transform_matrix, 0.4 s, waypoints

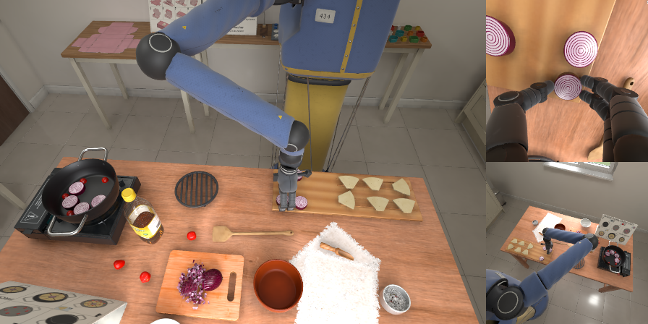R 615 -121 37, 1 -1 -100, 97 24 1, 46, tips 0 -35 177, 15 33 178, -15 35 178. Base. Camera 1222 -150 970, -63 -13 -77, -17 98 -3
matrix: -0.243 0.970 0.009 0.615 0.970 0.243 -0.010 -0.121 -0.011 0.006 -1.000 0.037; gripper: 0.046; thumb: 0.000 -0.035 0.177; index: 0.015 0.033 0.178; middle: -0.015 0.035 0.178
base: 0.000 0.000 0.000

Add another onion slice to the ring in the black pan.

matrix: -0.251 0.968 0.008 0.614 0.968 0.251 -0.008 -0.121 -0.010 0.006 -1.000 0.066; gripper: 0.031; thumb: 0.000 -0.030 0.176; index: 0.015 0.029 0.178; middle: -0.015 0.031 0.177
